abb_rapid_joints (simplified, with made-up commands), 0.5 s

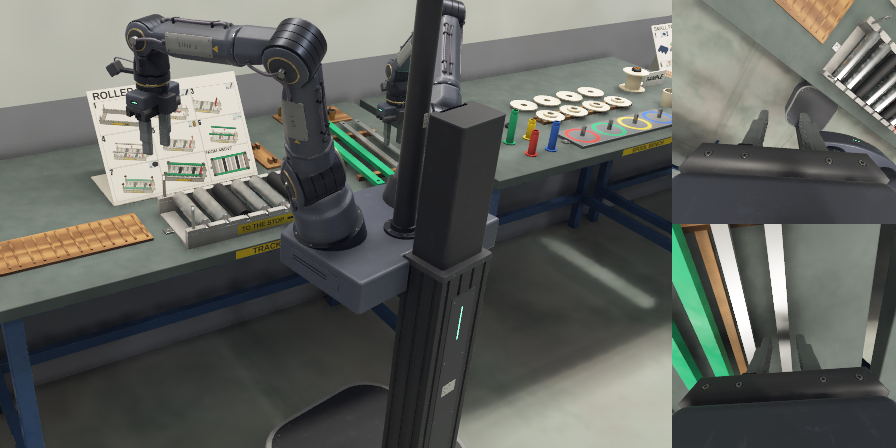R joints 31 41 -5 84 -19 46 -7, 457 -481 44, 0 0 -100, -26 -97 0, 34. L joints -16 -15 -38 99 -28 85 -1, 268 447 332, 0 0 -100, 34 -94 0, 43. Torso joints 581. Base. Camera -1012 1174 981, 62 -61 -49, -67 -74 6
T_ROB_R: MoveAbsJ [31.0,40.5,-4.6,83.7,-19.0,45.7,-7.3], v10, fine, tool0;
T_ROB_R: g_MoveTo 33.9;
T_ROB_L: MoveAbsJ [-15.8,-14.9,-37.8,99.2,-27.5,85.4,-1.0], v10, fine, tool0;
T_ROB_L: g_MoveTo 43.2;
Set_torso [581.5];
Set_base [0.0,0.0,0.0];

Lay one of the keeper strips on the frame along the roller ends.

T_ROB_R: MoveAbsJ [31.4,41.9,-4.9,84.6,-19.2,43.3,-7.1], v40, fine, tool0;
Set_base [0.0,-0.1,0.0];
